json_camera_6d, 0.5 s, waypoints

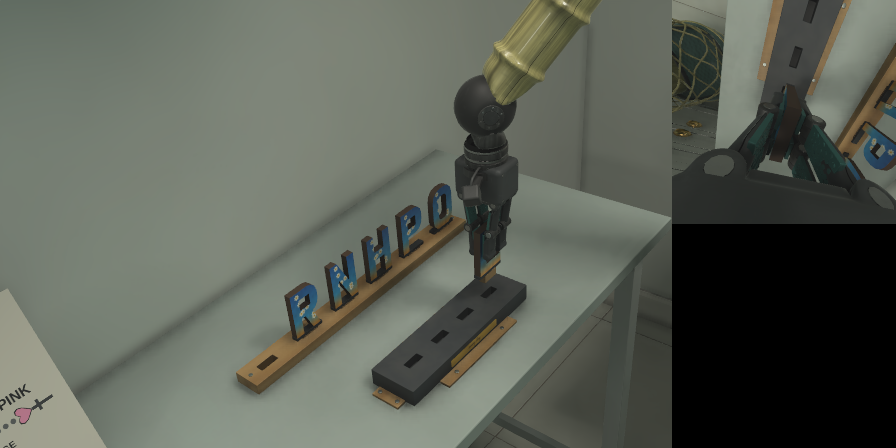R 237 27 1235, 12 84 53, -73 -29 62, 11. Camera 1704, -12 -84 -54
{"arm": {"position": [0.237, 0.027, 1.235], "rotation": [-0.674, 0.464, -0.575, -0.729, -0.291, 0.619], "gripper": 0.011}}

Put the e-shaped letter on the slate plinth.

{"arm": {"position": [0.242, 0.053, 1.252], "rotation": [-0.673, 0.464, -0.575, -0.730, -0.291, 0.619], "gripper": 0.000}}
